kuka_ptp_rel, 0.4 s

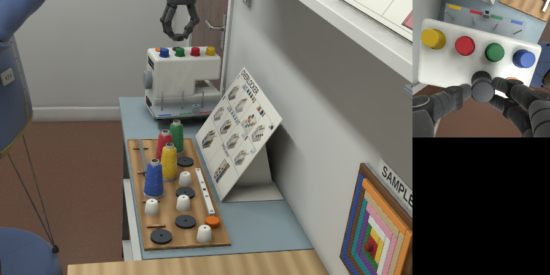R joints 141 -12 -116 79 -63 56 -27, 673 297 301, -1 -1 -100, -87 -49 1, 28, tips 0 -26 176, 15 25 178, -15 25 178. Torso joints 470. Base. Camera 786 -1750 905, 1 90 -45, 100 3 8

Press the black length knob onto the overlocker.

PTP_REL {A1 -0.90, A2 -0.02, A3 0.42, A4 0.69, A5 0.29, A6 -1.33, A7 0.92}
GRIP(13.2)
